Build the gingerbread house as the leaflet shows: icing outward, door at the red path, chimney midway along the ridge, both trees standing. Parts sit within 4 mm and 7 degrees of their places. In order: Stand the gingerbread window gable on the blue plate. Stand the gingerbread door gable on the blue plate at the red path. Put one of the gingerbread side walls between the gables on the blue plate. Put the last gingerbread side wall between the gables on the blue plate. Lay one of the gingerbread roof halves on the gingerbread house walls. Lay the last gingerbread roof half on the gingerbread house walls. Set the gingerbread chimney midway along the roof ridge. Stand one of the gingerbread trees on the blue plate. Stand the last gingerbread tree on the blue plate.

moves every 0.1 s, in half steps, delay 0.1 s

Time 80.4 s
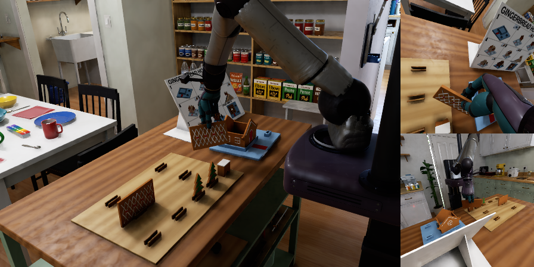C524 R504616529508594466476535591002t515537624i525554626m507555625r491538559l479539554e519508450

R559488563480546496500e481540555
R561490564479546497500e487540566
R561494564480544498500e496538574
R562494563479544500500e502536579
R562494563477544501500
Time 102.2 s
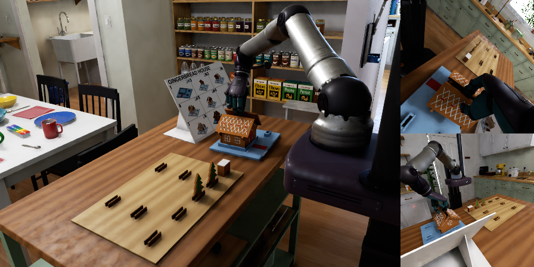C524 R537619567507599509452511413016t515531624i524563625m507562625r490540566l478539560e571528513

R495494488
R496494489
R496494489
R497494492
hold
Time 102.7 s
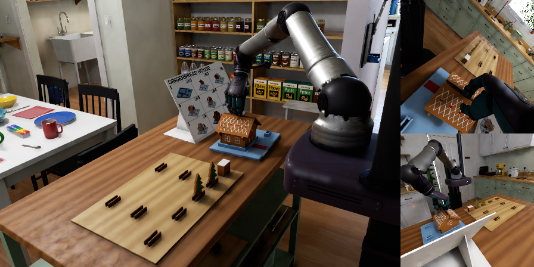C524 R536618565506599509452511413016t515531624i524563625m507562625r490540566l478539560e571526512

hold
hold
R498488490500504500500t500494500i500506500m500506500
R496478483501510501500t500482500i500518500m500518500
R492474469502518504500t500482500i500517500m500518500
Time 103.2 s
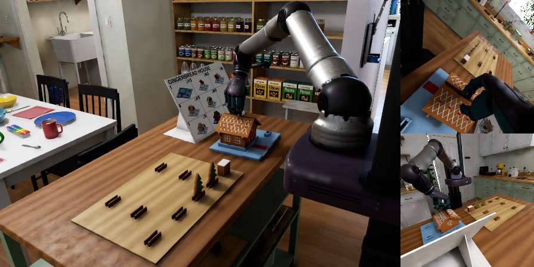C524 R535617564506599509451511414030t515524625i524570625m507570625r490540566l478539560e571525511

R489478458503526505500
R485490447503534508500i500504500
R481500437505542510500
R477508429505546510500
R477510426505548510500
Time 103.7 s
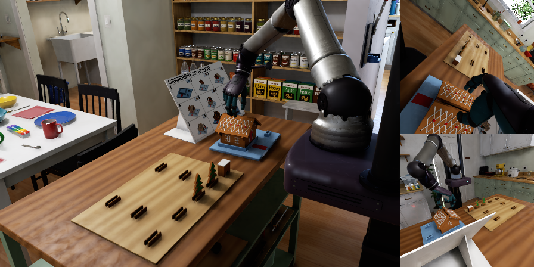C524 R532615554503599510432510428054t515512624i524581625m507582625r490540566l478539560e576513504

R477512423506550511500
R477514423506550511500
R477514423508550509500
R476514425508550509500e511454451
R476516425509550508500e510460455
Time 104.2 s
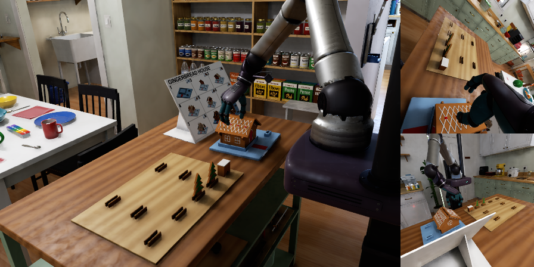C524 R526618540501599514411507455054t515512624i524581625m507582625r490540566l478539560e580502495

R477520426509550508500
R479524428510550506500
R479526430510550506500
R480530432510548504500
R482532433510546504500
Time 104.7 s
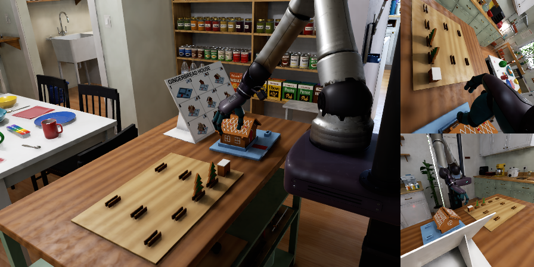C524 R521623527502598520401504489054t515512624i524581625m507582625r490540566l478539560e585498490

R483536432510546501500e635590574
R483532432510548501500
R480526435511548502500
R475522438514550505500
R472524438516550503500
